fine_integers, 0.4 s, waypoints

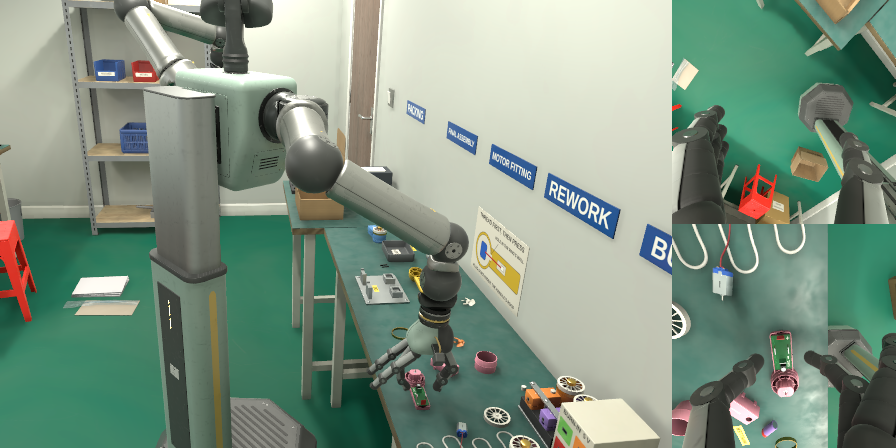R 19 -667 50, -4 4 -100, -76 65 5, 46, tips 0 -32 145, 23 102 129, 0 31 147, -23 103 129. L 313 463 376, 0 0 -100, 0 -100 0, 126, tips 0 76 145, 23 -74 147, 0 -74 147, -23 -74 147. Base. Camera -759 -1164 727, 67 65 -35, 71 -71 4
1931,-66724,4953,13122,-28326,-758,4582,0,-3250,14507,2303,10234,12910,0,3103,14689,-2303,10259,12904,31312,46289,37555,31410,1,-16,12610,0,7575,14486,2303,-7408,14653,0,-7408,14653,-2303,-7408,14653,0,0,0

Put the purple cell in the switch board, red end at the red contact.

3788,-65298,6901,11577,-29025,-786,4582,0,-3362,14498,2303,10180,12966,0,3115,14683,-2303,10226,12881,31371,46340,37525,31405,-6,-4,12610,0,7575,14486,2303,-7410,14652,0,-7410,14652,-2303,-7410,14652,-17,-44,-1
